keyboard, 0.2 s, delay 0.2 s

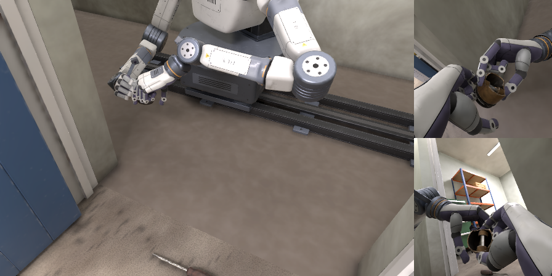R -194 507 783, 81 6 -58, -35 -74 -57, 21, tips 4 21 123, 15 67 125, 6 45 63, -10 43 56, -22 41 51. L -180 526 756, -21 97 8, 95 19 23, 44, tips 15 -6 124, 15 -87 125, 6 -43 77, -10 -40 66, -21 -39 59. Base. Camera 746, 0 67 74, 100 -1 0

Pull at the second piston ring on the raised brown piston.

R> x15 L> d11 r6 s15 middle 0 0 -3
